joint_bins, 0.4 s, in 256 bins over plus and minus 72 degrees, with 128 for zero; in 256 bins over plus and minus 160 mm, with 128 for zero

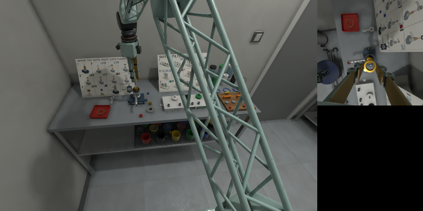R joints -18 44 76 -1 59 -56, 899 277 222, 0 -2 -100, 96 -27 0, 48. Torso joints 143. Camera 61 202 737, 72 -8 -69, -10 -99 0

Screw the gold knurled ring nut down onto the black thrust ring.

127 131 131 128 121 128 56 128
